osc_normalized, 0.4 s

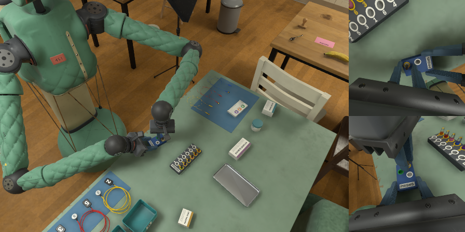R 721 35 18, 17 77 -62, 98 -22 0, 49. L 745 88 33, 0 0 -100, -68 -73 0, 25. Camera 1232 -351 1064, -42 44 -79, 72 70 1

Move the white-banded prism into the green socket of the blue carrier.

[0.000, 0.000, 0.000, 0.000, 0.000, 0.000, 0.29, 0.002, 0.006, -0.016, -0.012, -0.006, 0.014, 0.67]
